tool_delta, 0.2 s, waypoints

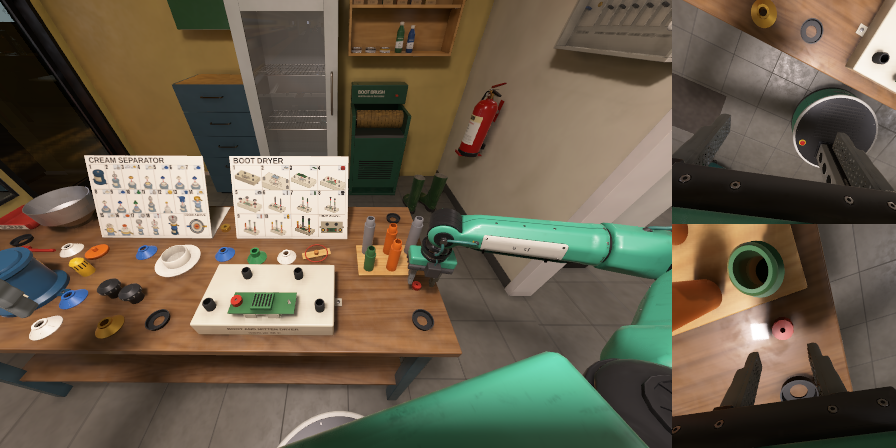R 247 558 372, -1 100 0, 99 1 -16, 49. L -502 301 141, 0 100 0, 97 0 26, 110. Base. Head -15 42. Camera 617, 0 67 74, 100 0 0

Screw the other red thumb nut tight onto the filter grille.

R514502519500500484500 L500500500 B500500500
